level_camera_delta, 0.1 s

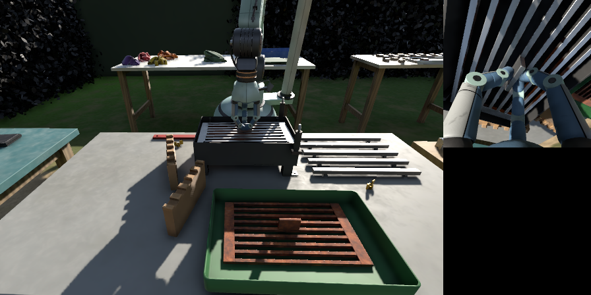R 70 315 686, 0 100 0, -5 0 -100, 2, tips 0 -13 146, 6 5 144, -4 5 145. Base. Camera 451, -1 50 87, 100 2 0

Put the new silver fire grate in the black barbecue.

R500501500500500500526t500526483i473483476m528481473
